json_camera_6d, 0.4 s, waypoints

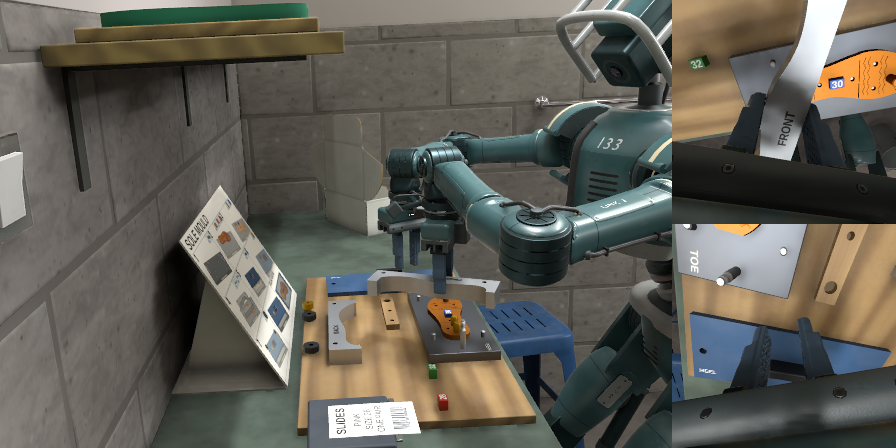R 149 78 1398, 5 97 26, -88 16 -45, 27. L 189 103 1162, 5 96 26, 40 -26 88, 36. Base. Camera 547, -5 -96 -26
{"right": {"position": [0.149, 0.078, 1.398], "rotation": [0.473, 0.204, -0.857, -0.880, 0.162, -0.447], "gripper": 0.027}, "left": {"position": [0.189, 0.103, 1.162], "rotation": [-0.916, -0.058, 0.398, 0.398, -0.261, 0.879], "gripper": 0.036}, "base": [0.000, 0.000, 0.000]}

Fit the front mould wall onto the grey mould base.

{"right": {"position": [0.131, 0.071, 1.448], "rotation": [0.905, 0.072, -0.419, -0.423, 0.253, -0.870], "gripper": 0.027}, "left": {"position": [0.227, 0.094, 1.199], "rotation": [-0.439, -0.217, 0.872, 0.897, -0.157, 0.413], "gripper": 0.026}, "base": [0.000, 0.000, 0.001]}
